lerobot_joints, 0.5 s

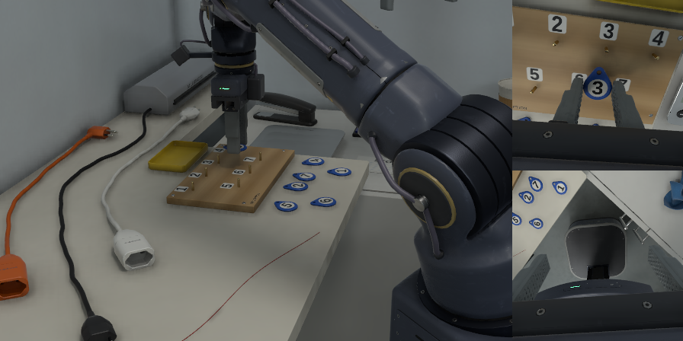R joints -28 27 9 75 -20 90 38, 443 -45 288, 0 0 -100, 0 -100 0, 110. L joints 9 53 24 67 -42 71 -108, 598 190 55, 0 0 -100, 74 -68 0, 31. Torso joints 511. Camera -458 701 487, 82 -42 -38, -47 -88 -2
{"right_j1.pos": -27.8, "right_j2.pos": 26.8, "right_j3.pos": 8.7, "right_j4.pos": 75.3, "right_j5.pos": -20.1, "right_j6.pos": 90.4, "right_j7.pos": 38.1, "right_grip.pos": 100, "left_j1.pos": 8.7, "left_j2.pos": 52.9, "left_j3.pos": 24.5, "left_j4.pos": 67.1, "left_j5.pos": -41.9, "left_j6.pos": 71.4, "left_j7.pos": -108.5, "left_grip.pos": 29, "t1.pos": 511.3}

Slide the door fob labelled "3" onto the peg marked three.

{"right_j1.pos": -27.8, "right_j2.pos": 26.8, "right_j3.pos": 8.7, "right_j4.pos": 75.3, "right_j5.pos": -20.1, "right_j6.pos": 90.4, "right_j7.pos": 38.1, "right_grip.pos": 100, "left_j1.pos": 9.0, "left_j2.pos": 54.7, "left_j3.pos": 24.4, "left_j4.pos": 64.2, "left_j5.pos": -42.3, "left_j6.pos": 72.0, "left_j7.pos": -111.4, "left_grip.pos": 27, "t1.pos": 511.3}
